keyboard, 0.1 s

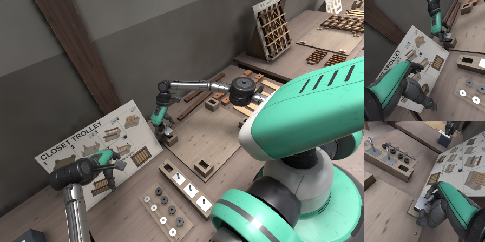R -139 652 543, 25 97 -6, -71 14 -69, 21, tips 17 22 107, 17 70 108, 7 45 63, -10 43 55, -22 42 51. L -289 539 281, -1 100 0, 15 0 -99, 96, tips 15 12 123, 21 -106 124, 4 -106 125, -13 -107 122, -28 -104 102. Base. Camera 758, -7 73 68, 99 10 0

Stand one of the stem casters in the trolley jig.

R> f2 x15
